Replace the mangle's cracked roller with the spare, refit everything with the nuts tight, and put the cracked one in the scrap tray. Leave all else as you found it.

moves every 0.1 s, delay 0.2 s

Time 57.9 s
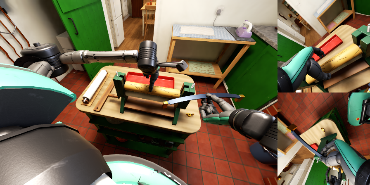C549 R563577310490508599501600492000t515541624i524556625m507556626r490543556l478542551e619541203 L515585339500600500474500403066t515494625i523413626m506413625r490460566l479461560e423545325 E532547

L499523500
L499517499e499502499
L500509500
L500503500
hold
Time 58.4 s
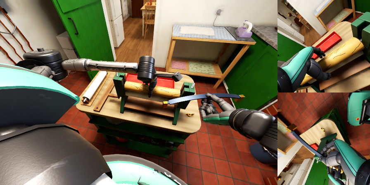C549 R563577310490508599501600492000t515541624i524556625m507556626r490543556l478542551e619541203 L514596339501600500475500403066t515494625i523413626m506413625r490460566l479461560e422548324 E532547

Lt500498500i500502500m500503500
Lt500496500i500504500m500505500
Lm500505500
Lt500496500i500504500m500505500
Lt500496500i500504500m500505500
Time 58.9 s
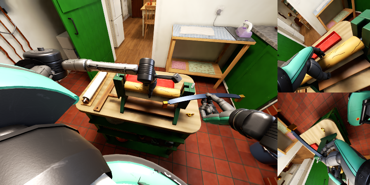C549 R563577310490508599501600492000t515541624i524556625m507556626r490543556l478542551e619541203 L514597339501600500475500403060t515491625i523416626m506416625r490460566l479461560e422548324 E532547

Li500505500m500505500
Lt500496500i500505500m500505500
Lt500496500i500505500m500505500
Lt500496500i500505500m500505500
Lt500496500i500505500m500500499
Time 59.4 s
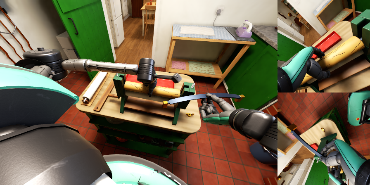C549 R563577310490508599501600492000t515541624i524556625m507556626r490543556l478542551e619541203 L514597339501600500475500403049t515487625i523422626m506423625r490460566l479461560e422548324 E532547

Lt500496500i500501500m500499500
Lt500499500i500502500m500502500
Lt501488498i500507499m500508499r500500499l500500499
Lt502476494i499514497m499514496r500500497l501500497
L500499499t503469491i498518496m499516495
L500494499r500500497
